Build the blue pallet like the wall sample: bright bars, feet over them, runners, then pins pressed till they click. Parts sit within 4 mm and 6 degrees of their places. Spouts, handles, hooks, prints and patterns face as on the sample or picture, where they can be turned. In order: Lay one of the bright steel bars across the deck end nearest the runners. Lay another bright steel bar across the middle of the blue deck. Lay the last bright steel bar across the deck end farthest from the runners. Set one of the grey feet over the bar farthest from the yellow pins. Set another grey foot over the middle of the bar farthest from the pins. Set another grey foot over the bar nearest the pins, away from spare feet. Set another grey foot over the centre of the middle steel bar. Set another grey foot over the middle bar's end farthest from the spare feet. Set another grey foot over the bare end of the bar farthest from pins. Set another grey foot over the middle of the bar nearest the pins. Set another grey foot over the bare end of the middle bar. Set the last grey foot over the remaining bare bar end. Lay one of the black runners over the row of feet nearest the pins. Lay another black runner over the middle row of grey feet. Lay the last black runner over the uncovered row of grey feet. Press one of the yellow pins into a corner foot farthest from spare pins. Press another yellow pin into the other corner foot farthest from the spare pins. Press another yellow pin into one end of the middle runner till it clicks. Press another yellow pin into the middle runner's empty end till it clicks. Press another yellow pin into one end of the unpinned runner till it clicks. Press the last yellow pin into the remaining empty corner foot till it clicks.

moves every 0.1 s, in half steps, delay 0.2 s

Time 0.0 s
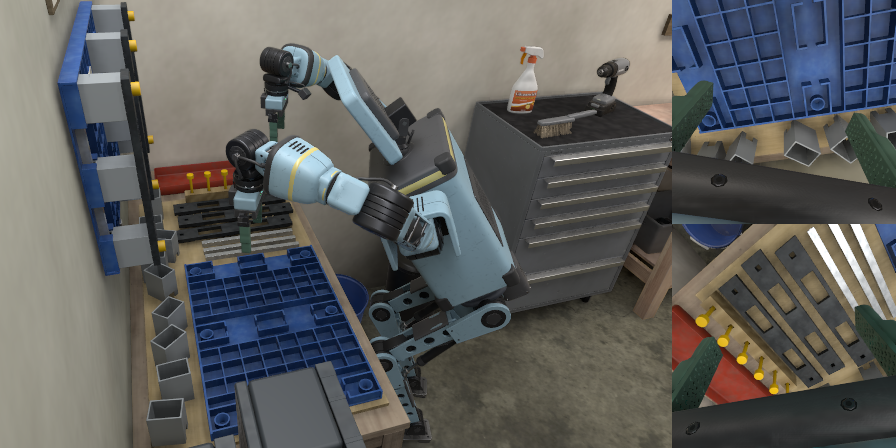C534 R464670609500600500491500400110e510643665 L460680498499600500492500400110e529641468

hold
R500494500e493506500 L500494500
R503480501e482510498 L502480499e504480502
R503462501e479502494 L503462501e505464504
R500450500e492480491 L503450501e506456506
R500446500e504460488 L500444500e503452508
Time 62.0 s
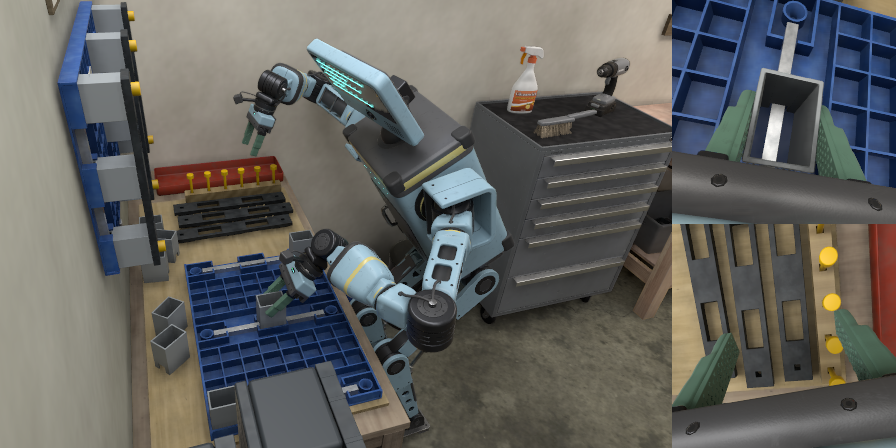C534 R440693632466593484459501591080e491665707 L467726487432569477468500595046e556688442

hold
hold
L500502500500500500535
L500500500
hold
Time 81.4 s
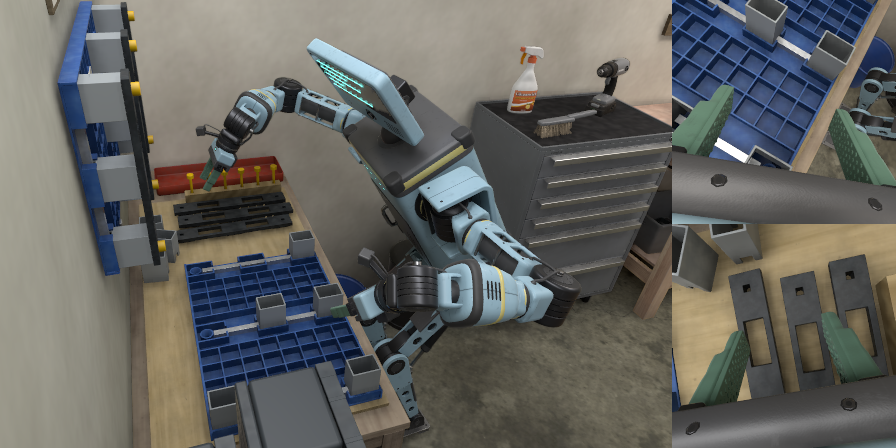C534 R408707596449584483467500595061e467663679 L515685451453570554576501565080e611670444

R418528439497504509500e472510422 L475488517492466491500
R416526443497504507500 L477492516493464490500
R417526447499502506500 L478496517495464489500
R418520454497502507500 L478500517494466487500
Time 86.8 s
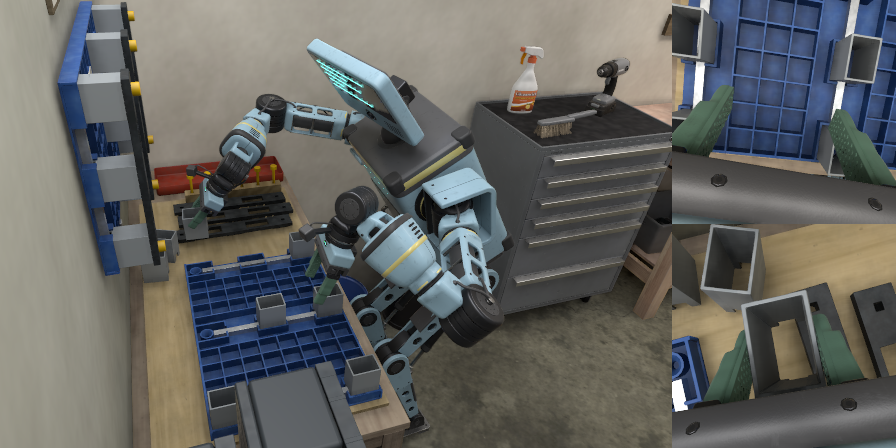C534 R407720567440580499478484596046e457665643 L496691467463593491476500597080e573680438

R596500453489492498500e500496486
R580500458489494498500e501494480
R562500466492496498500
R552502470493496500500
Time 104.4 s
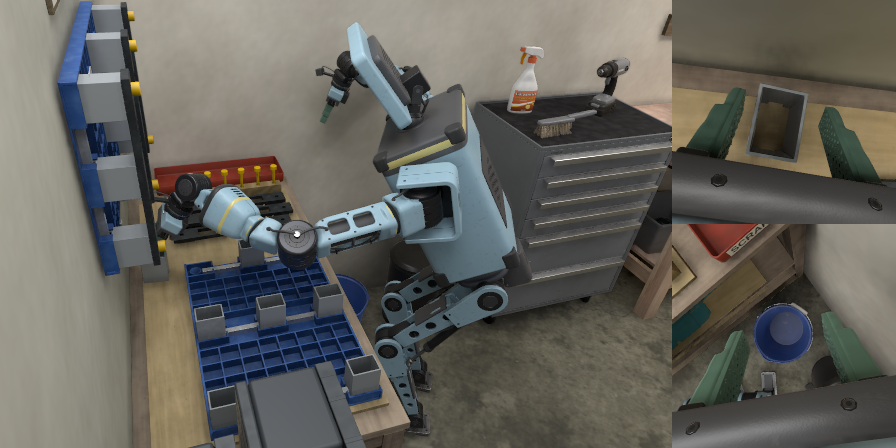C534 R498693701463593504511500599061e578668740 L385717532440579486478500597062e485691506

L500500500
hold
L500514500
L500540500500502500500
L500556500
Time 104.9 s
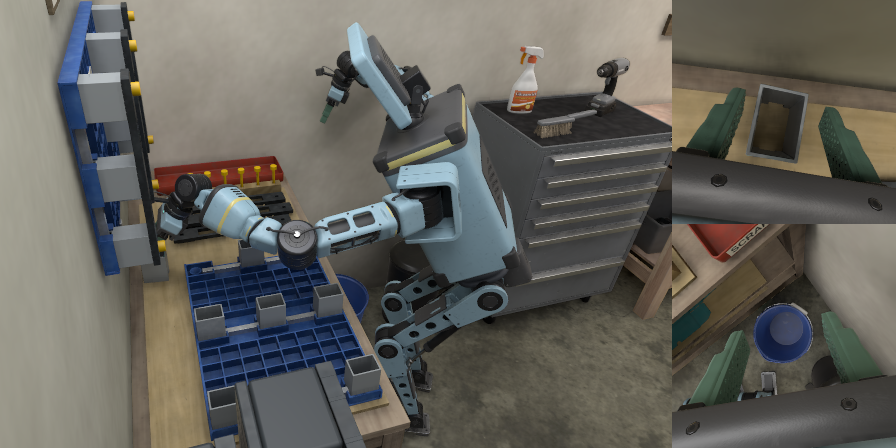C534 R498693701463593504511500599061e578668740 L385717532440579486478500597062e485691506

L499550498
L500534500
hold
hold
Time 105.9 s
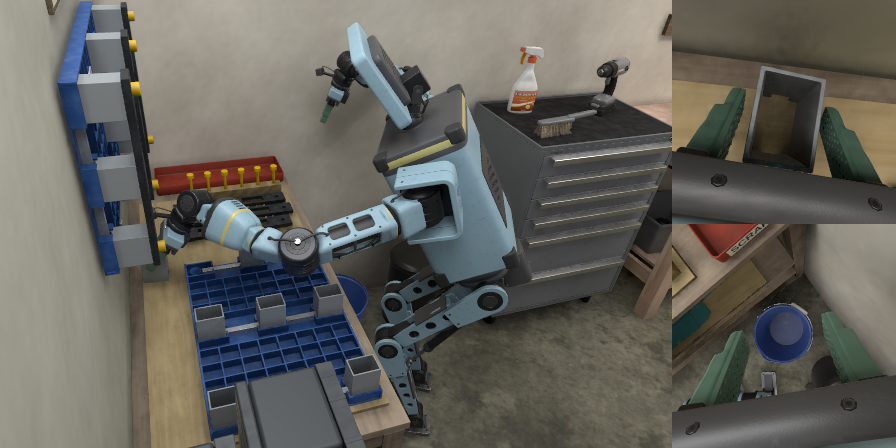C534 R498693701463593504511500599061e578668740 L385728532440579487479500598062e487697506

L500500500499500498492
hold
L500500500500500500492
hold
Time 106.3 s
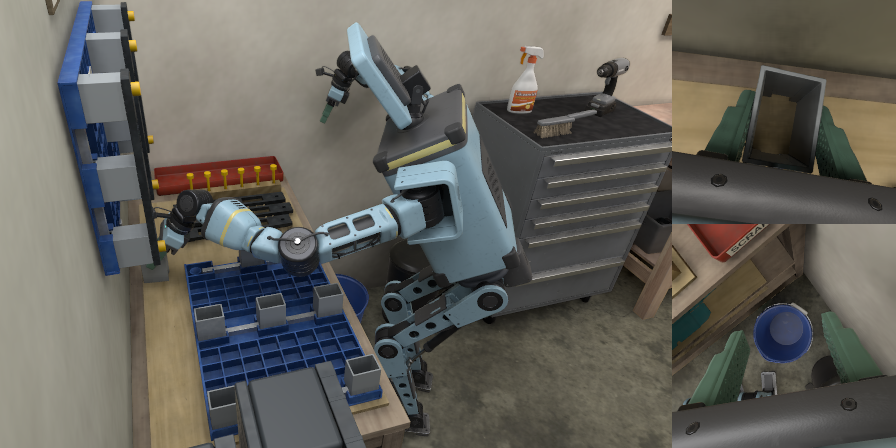C534 R498693701463593504511500599061e578668740 L385728532440579487479500598046e487696506

hold
L502496499
L513470501
L528444503500498500500
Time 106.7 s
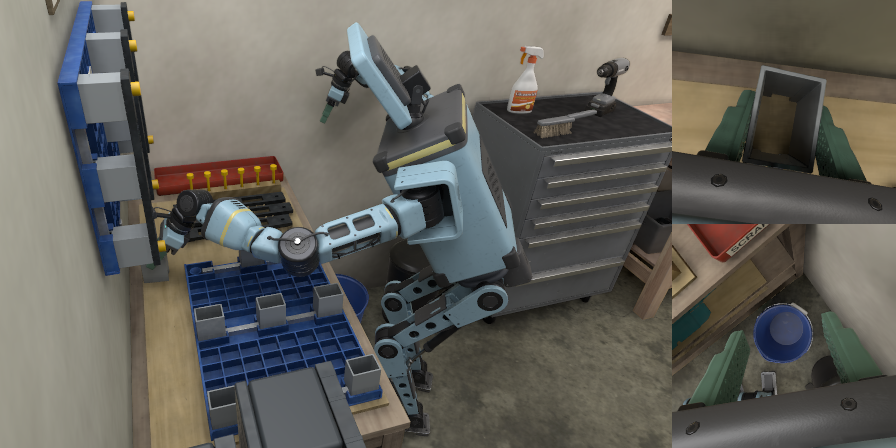C534 R498693701463593504511500599061e578668740 L385728532440579487479500598046e487696506

L555442504500494500500
L580456504500492500500
L593478505500490500500
L593496505500490500500
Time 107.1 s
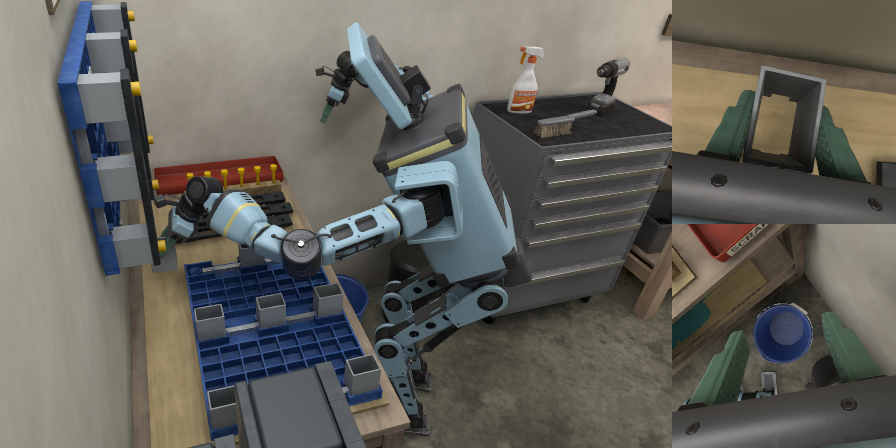C534 R498693701463593504511500599061e578668740 L394718533440579485476500597046e488694501

L575512505499492498500
L557520505
L531516503501498497500
hold
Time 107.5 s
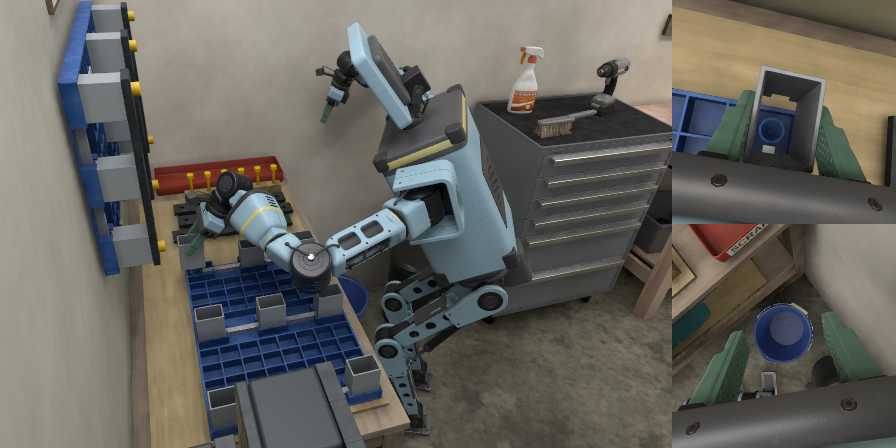C534 R498693701463593504511500599061e578668740 L412718534441578481470500595046e494697491

hold
L500500500
hold
L501502502
L499508503
L499516503
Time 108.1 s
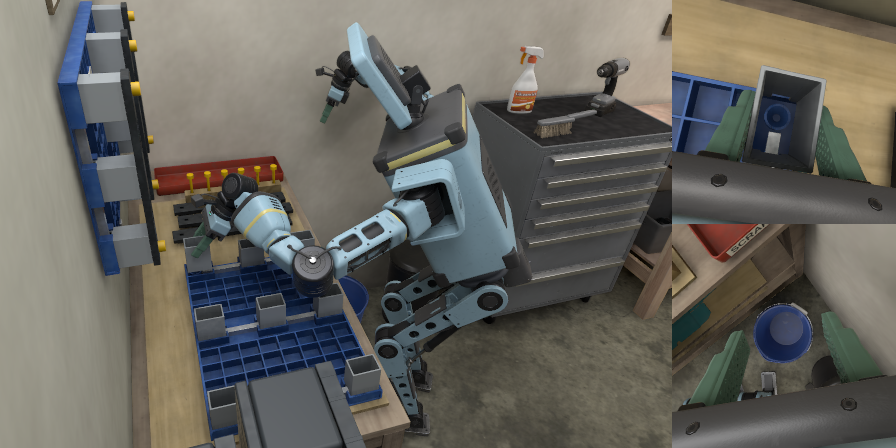C534 R498693701463593504511500599061e578668740 L414719534442579481470500595046e496698489

L498522501
L500524500
L500524500e505502497
L500524500
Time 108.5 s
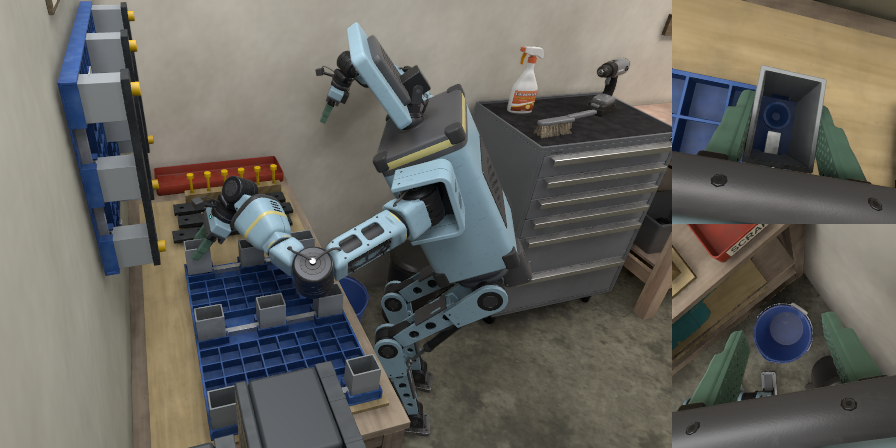C534 R498693701463593504511500599061e578668740 L414723535442579481469500595046e496699489

L500522500
hold
L500504500
L500504500500500500500
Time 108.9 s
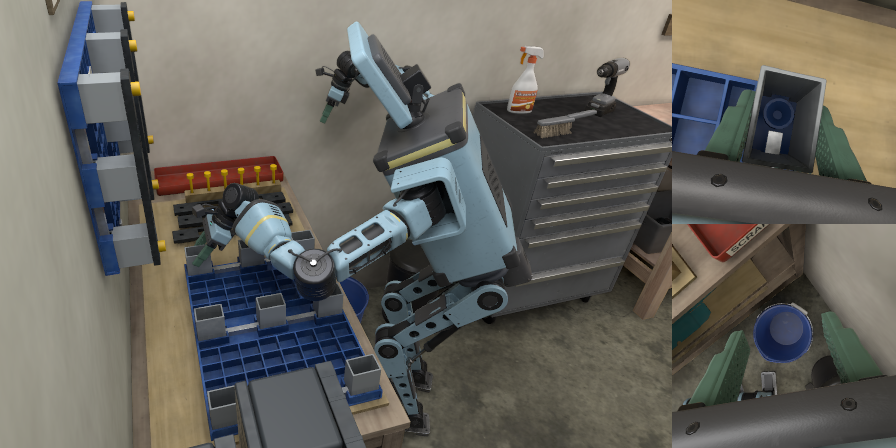C534 R498693701463593504511500599061e578668740 L414728535442579481469500595046e497700489

hold
L500504500500500500540
L500502500500500500540
L500498500500500500537
hold
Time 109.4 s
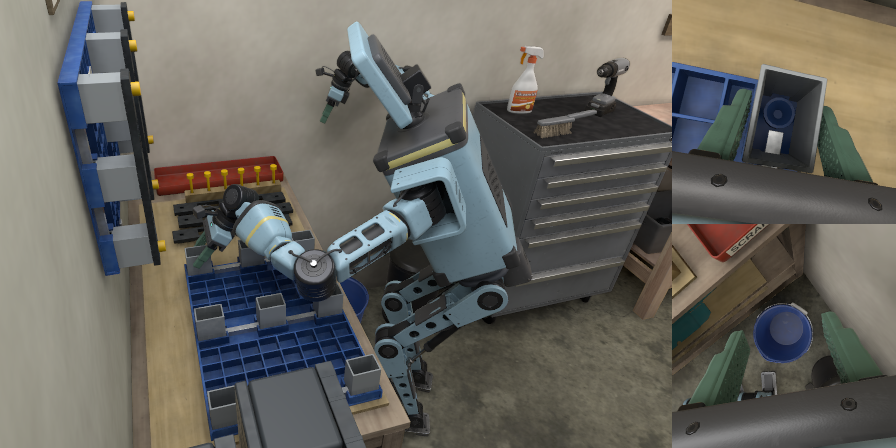C534 R498693701463593504511500599061e578668740 L414728535441579481469500595060e497700489

L500492500500502500500
L499462506500510500500
L500428514501520497500
L502414532501528494500
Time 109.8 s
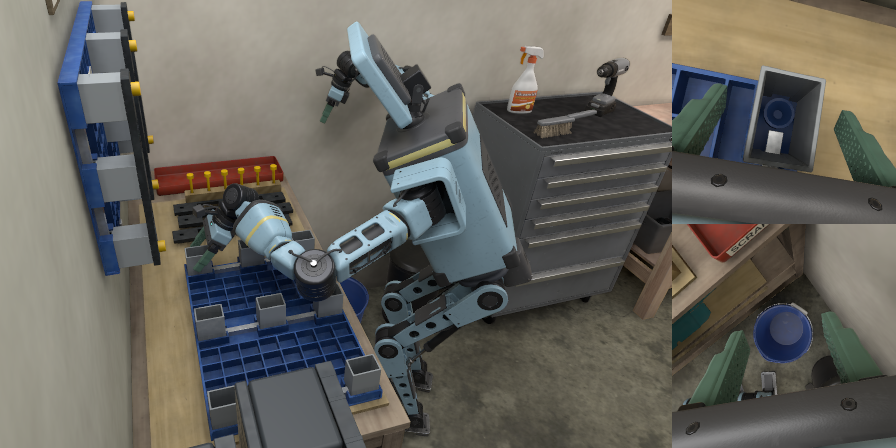C534 R498693701463593504511500599061e578668740 L414727535441579482471500596089e497700489

L503418548501532494500
L505434564501536494500
L506454573501538494500
L507474582501538494500
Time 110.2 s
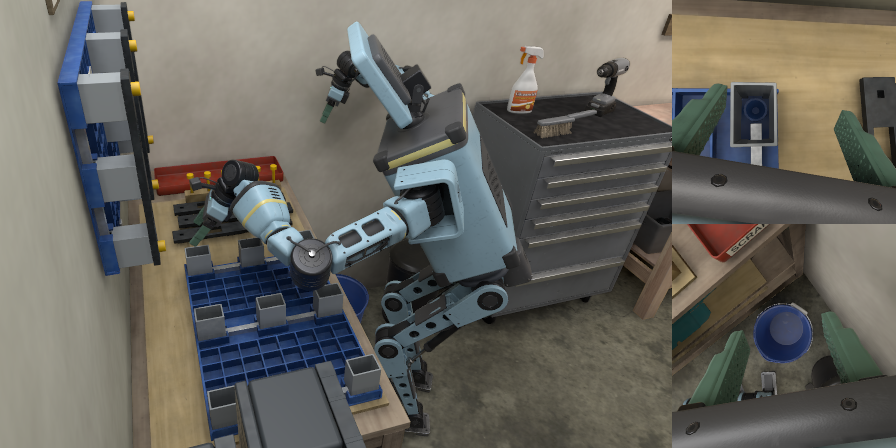C534 R498693701463593504511500599061e578668740 L414711541441581493489500599089e494693490

L507488589499536496500
L507500594498536494500
L508510595498536494500
L510518597498536494500
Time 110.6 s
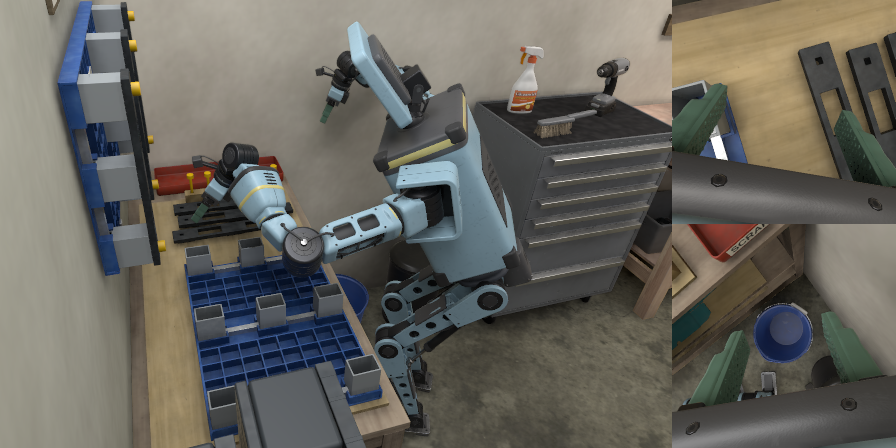C534 R498693701463593504511500599061e578668740 L416704561446583511521500598089e489691498

L511524599499536496500
L510530601499538496500
L508536598497536495500
L510538597497536495500
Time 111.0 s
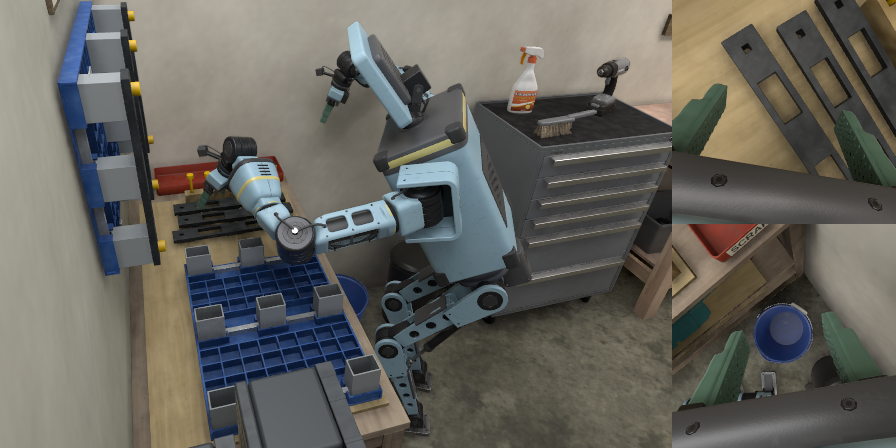C534 R498693701463593504511500599061e578668740 L418708583455586524547500588089e484691510

L510540594498536497500
L511544592498538497500
L510546587495538496500
L510544580495536496500
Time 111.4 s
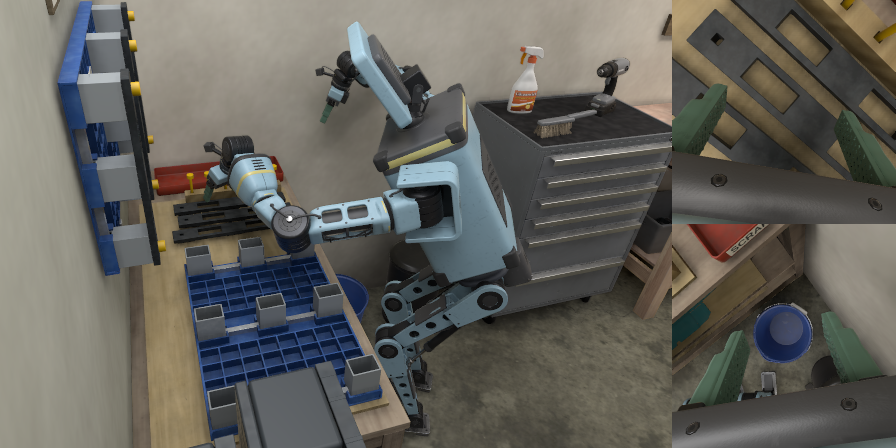C534 R498693701463593504511500599061e578668740 L420715602464588532567500574089e481693525

L510540573496536498500
L510538561496536498500
L508532548496534498500
L506522530497528499500
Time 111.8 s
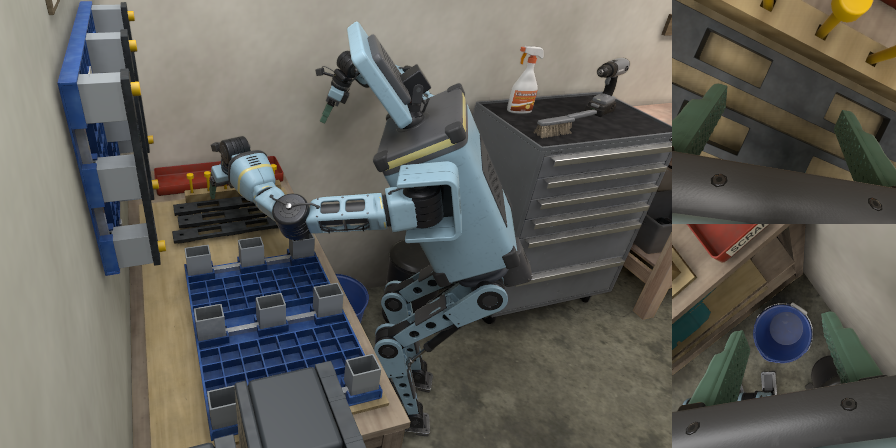C534 R498693701463593504511500599061e578668740 L422726621479590537587500549089e481694540

L502514518497524499500
hold
L501502502500504500500
hold
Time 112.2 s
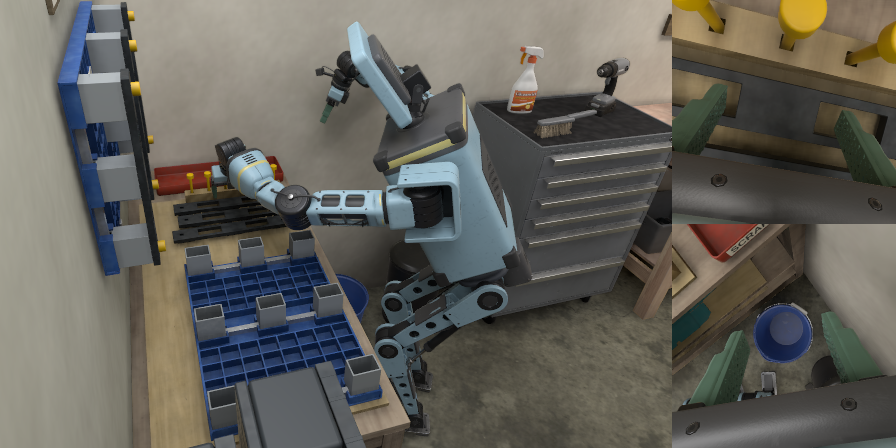C534 R498693701463593504511500599061e578668740 L423731627487591538595500531089e482693550

hold
L499522498
L496544498
L496548498498498501500
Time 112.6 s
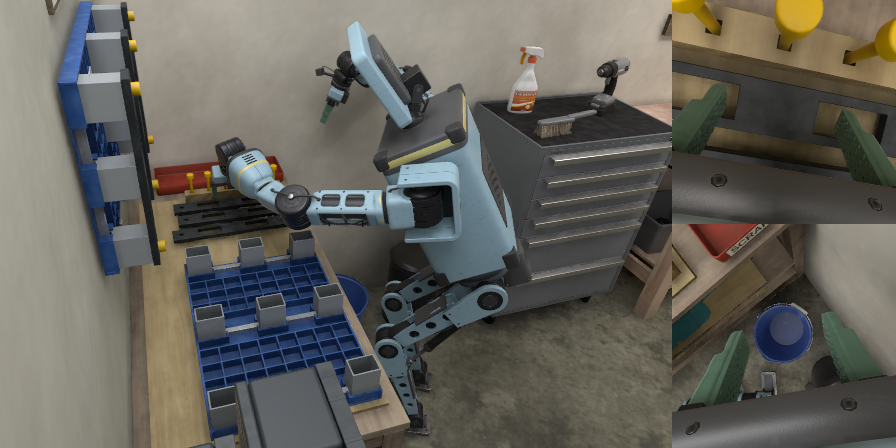C534 R498693701463593504511500599061e578668740 L423731627487591539595500530089e482693550

L500534500
L501518502501500502500
L500506500
hold
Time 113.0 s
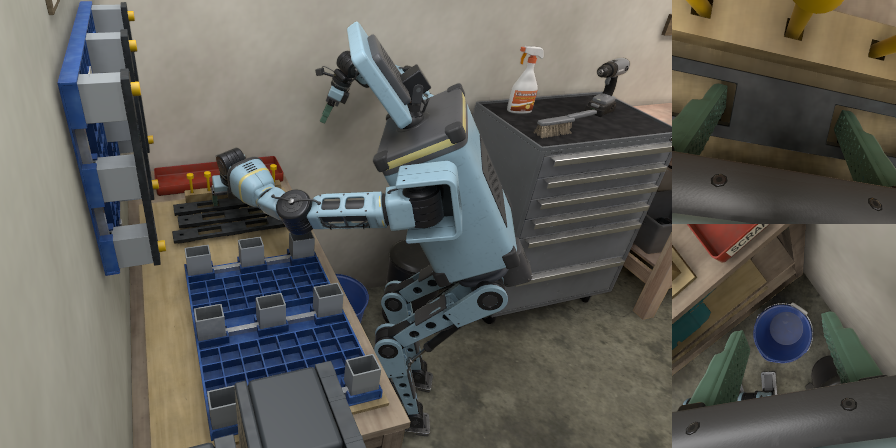C534 R498693701463593504511500599061e578668740 L423740627487592538595501531089e483697550

hold
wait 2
L500500500500500500460
L500500500500500500460
L500500500500500500460
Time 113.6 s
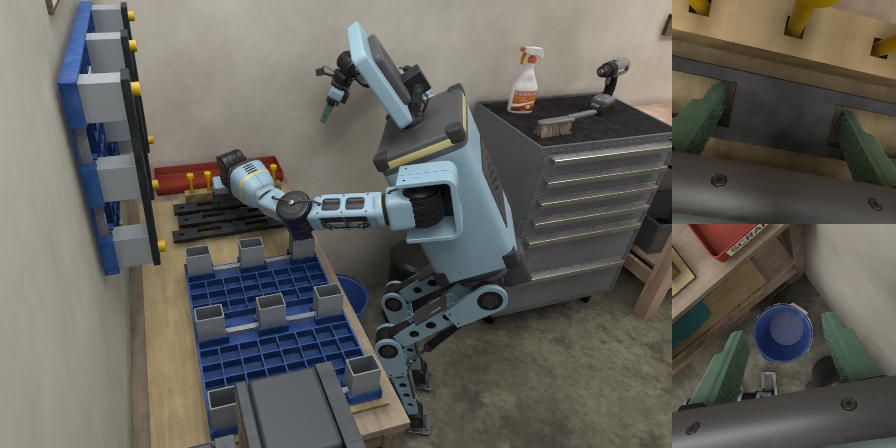C534 R498693701463593504511500599061e578668740 L423741627486591539595501531089e483697550

L500500500500500500490
L502482496500500500490
L506448487500500500490
L510424469
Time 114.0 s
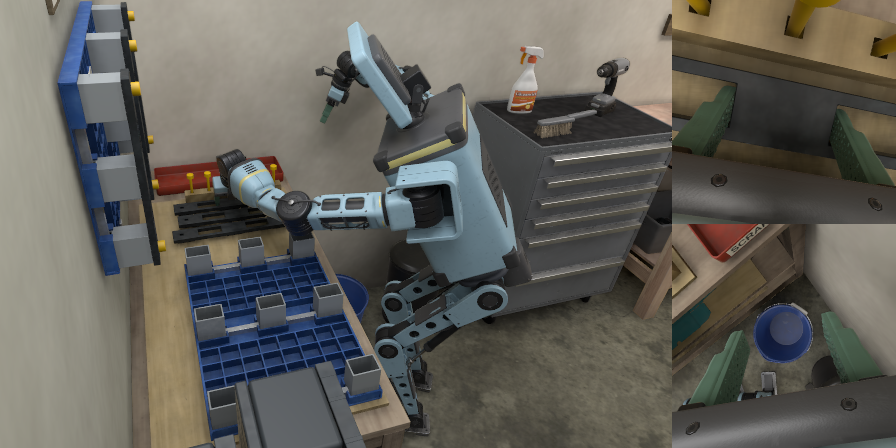C534 R498693701463593504511500599061e578668740 L423741627486591539595501531075e483697550

L518420445
L525432426
L528444416
L531456410
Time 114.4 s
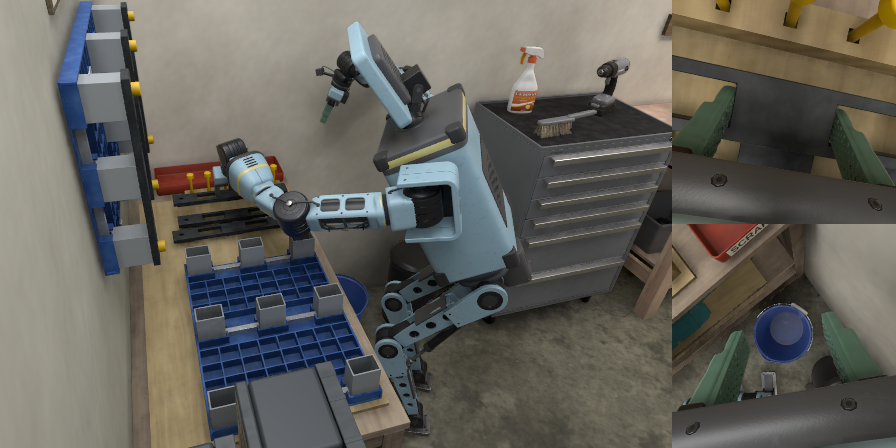C534 R498693701463593504511500599061e578668740 L425727620486591539595502531075e481693541

L535464405
L535470402
L534478400
L534484400
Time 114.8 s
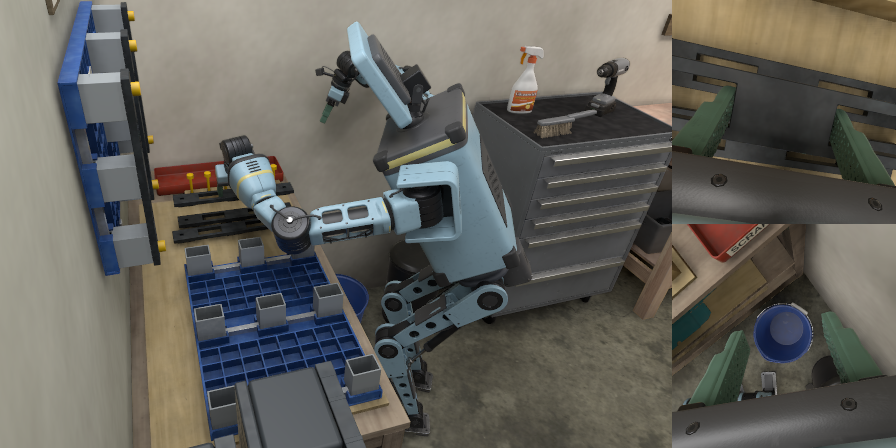C534 R498693701463593504511500599061e578668740 L432717601486591539595502531075e482693520

L534488400
L534492400
L535496397501500497500
L536502399
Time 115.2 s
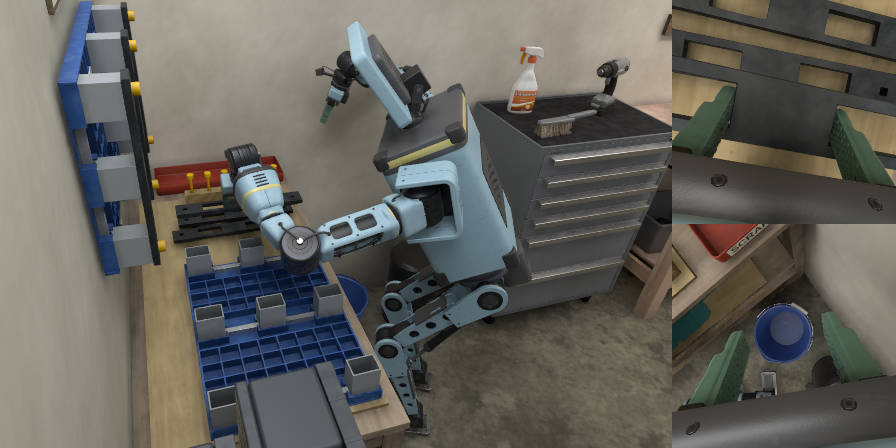C534 R498693701463593504511500599061e578668740 L440713579486591539595501531075e488693500

L534506403499500498500
L528512416
L523520434
L514520457
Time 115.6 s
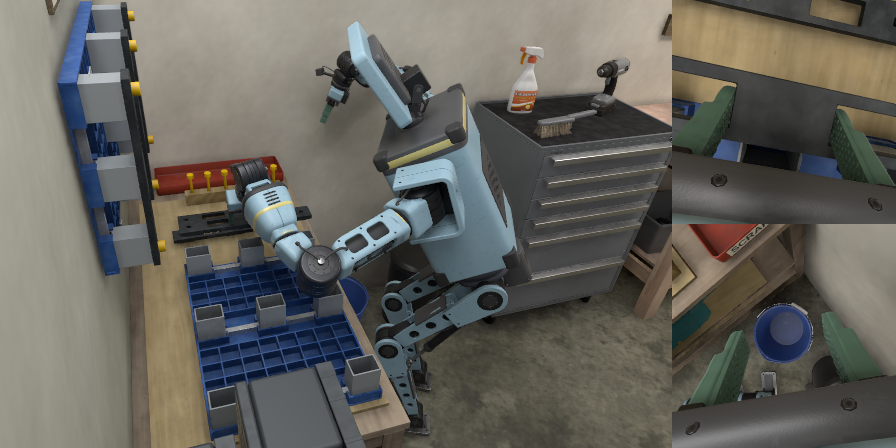C534 R498693701463593504511500599061e578668740 L447712560487591539595501531075e500693482

L505510482
hold
hold
L500498500
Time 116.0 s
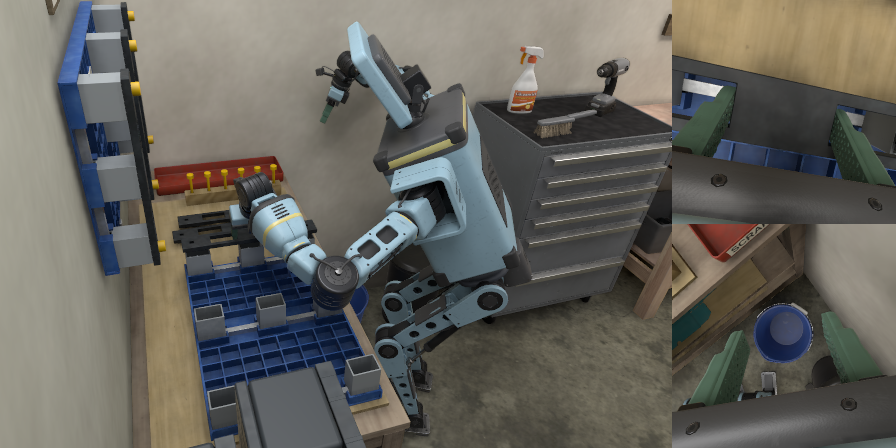C534 R498693701463593504511500599061e578668740 L451716547487591539595500531075e508693474

hold
L500500500
L501502502
L501504502
L501512502
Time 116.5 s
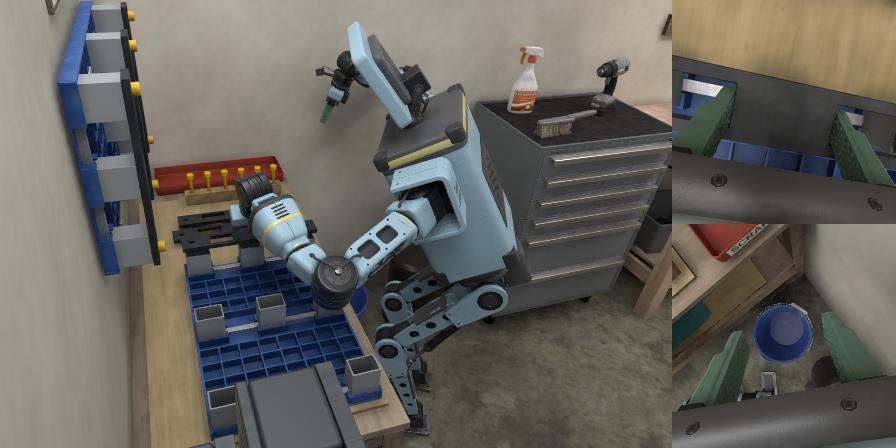C534 R498693701463593504511500599061e578668740 L451716548487591538595500531075e508693474

L500520500
L500522500
L500520500
L502512499
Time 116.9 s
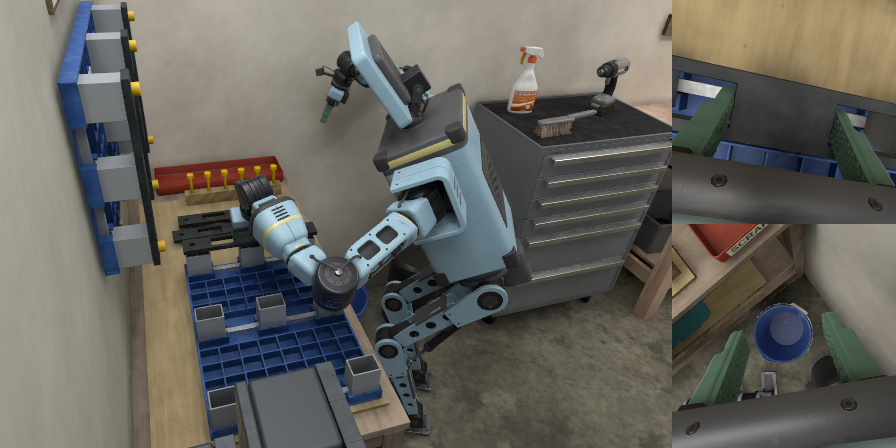C534 R498693701463593504511500599061e578668740 L451719548487591538595500531075e508694474

L502506499
L500504500
hold
L500504500499500498515
L500502500500500500500
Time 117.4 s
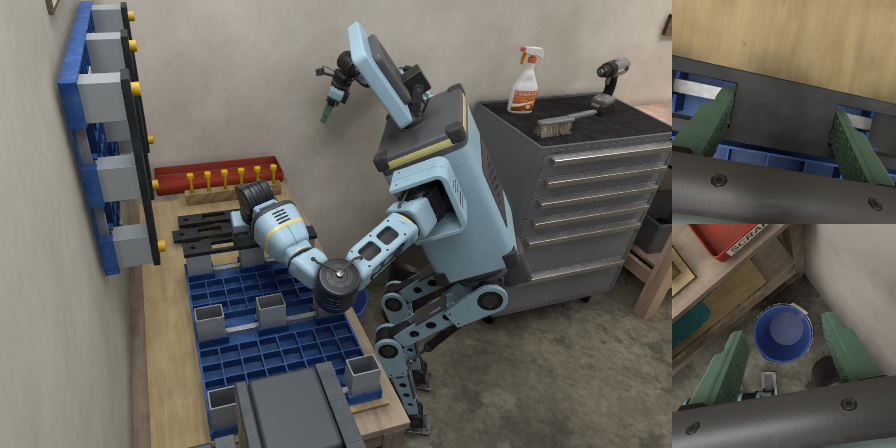C534 R498693701463593504511500599061e578668740 L451721548487591539595501531075e509694473

L500500500
L502496499
L503492501
L499466503
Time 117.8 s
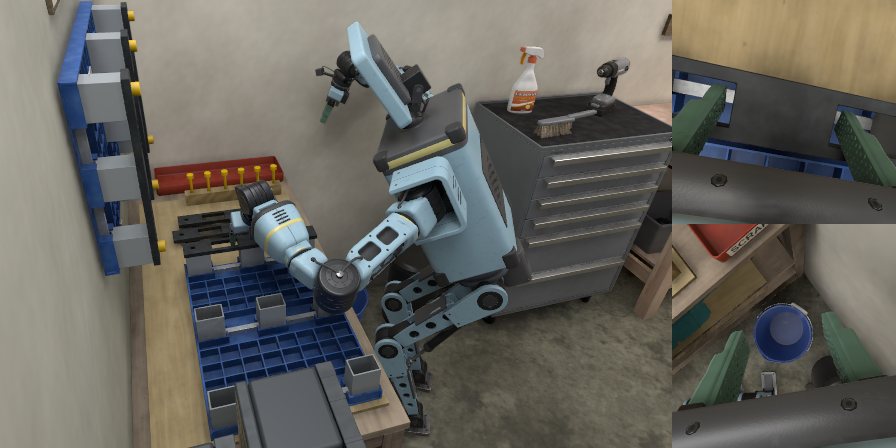C534 R498693701463593504511500599061e578668740 L451721548486591539595501531090e509694473

L495438511497500499500
L487438538492500498500
L479458569488500496500
L472484588484500494500
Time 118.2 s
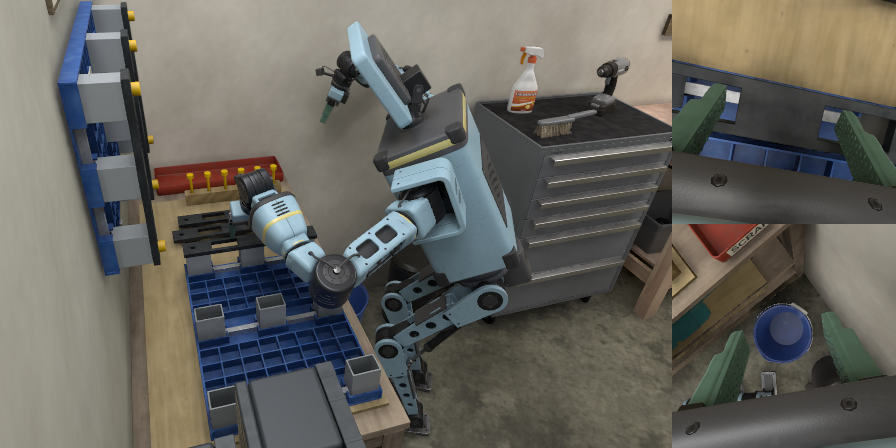C534 R498693701463593504511500599061e578668740 L450712549486592537595501531090e506693475

L470508592483500492500
L471524589484500494500
L471530589482500495500
L472536588482500495500
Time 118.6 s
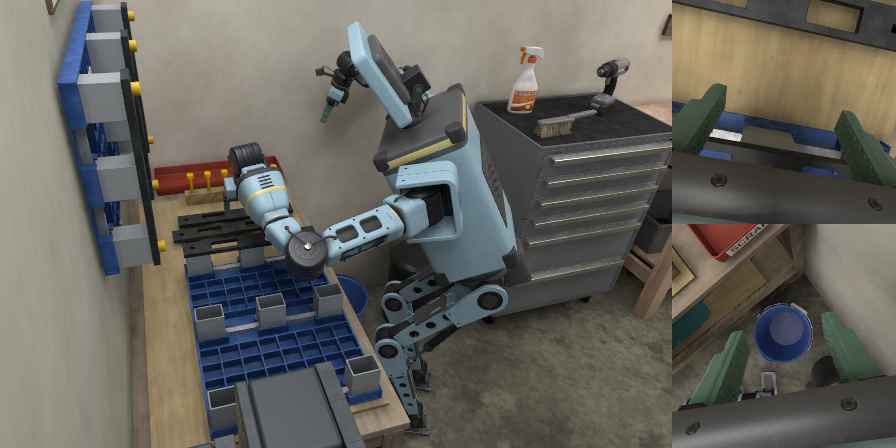C534 R498693701463593504511500599061e578668740 L444710568491596526595500531090e491691494

L472540588485500496500
L473542585485500496500
L472546584485500496500
L472548581486500497500
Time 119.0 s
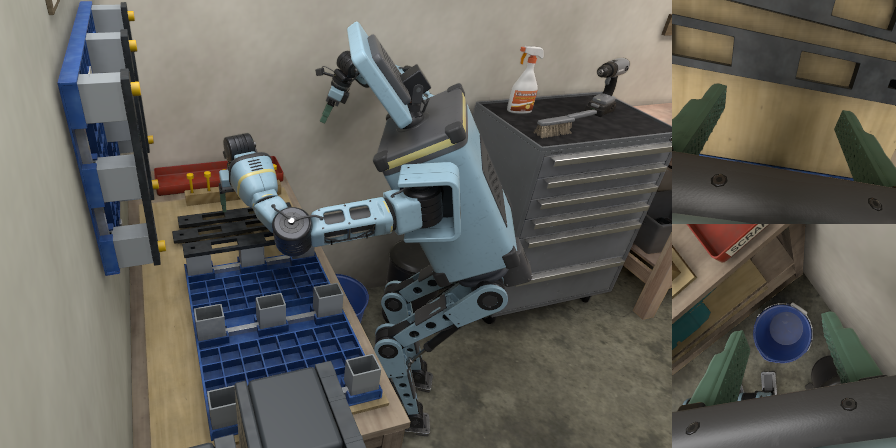C534 R498693701463593504511500599061e578668740 L438718588496599514595500531090e482689517

L476548576488500496500
L479542562489500498500
L483536547492500498500
L491524526
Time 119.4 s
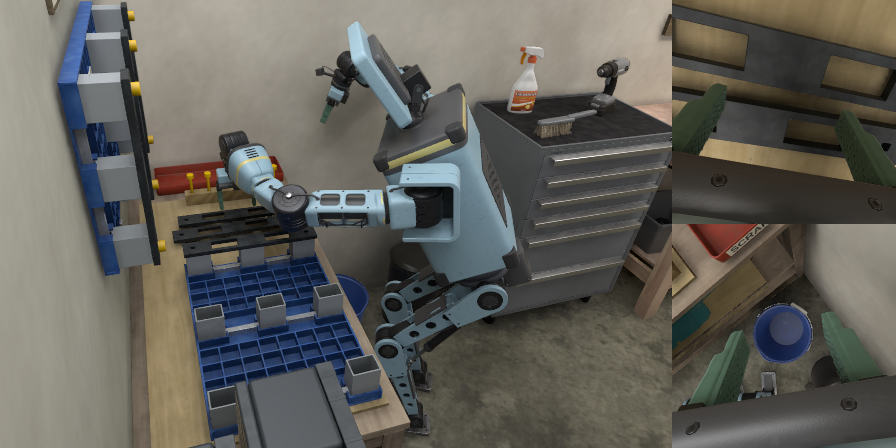C534 R498693701463593504511500599061e578668740 L433727603499600504595500531090e480688541

hold
hold
hold
L499522498
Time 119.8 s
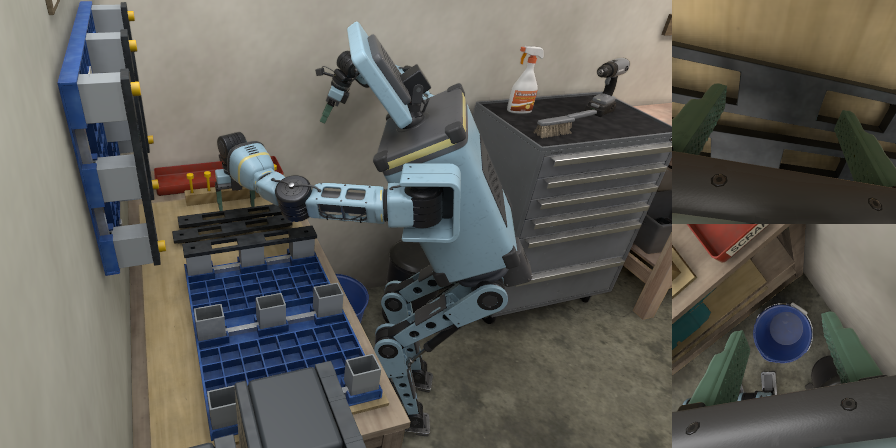C534 R498693701463593504511500599061e578668740 L431732609500600500595500531090e482687552

L499542498498500501500
L499546498
L498534501
L500520500
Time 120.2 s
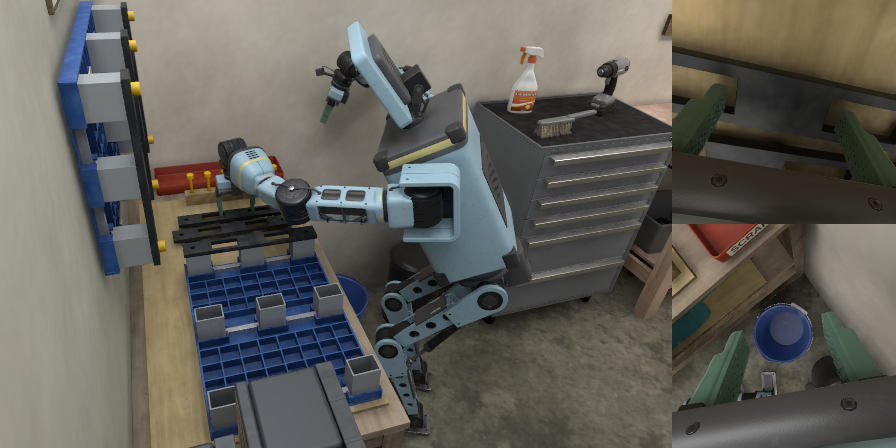C534 R498693701463593504511500599061e578668740 L431738609500600499595501531090e482689552

hold
hold
hold
L500500500500500500460
L500500500500500500460
